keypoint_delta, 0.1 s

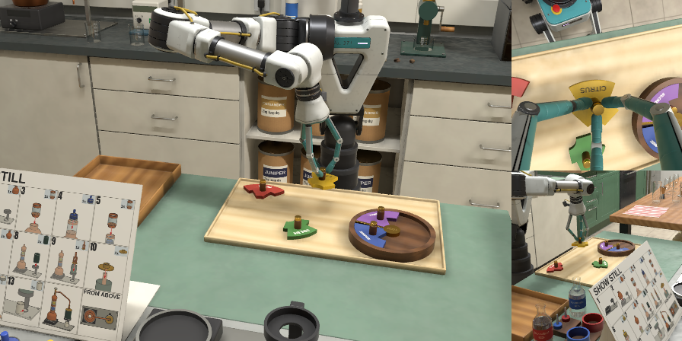R 174 639 1333, 21 98 2, 55 -10 -83, 15, tips 0 -13 199, 12 7 200, -12 7 200. Camera 1516, 0 43 90, 100 -1 0

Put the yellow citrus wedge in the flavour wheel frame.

R518490484514498476487502494t500503499i495497498m505497498
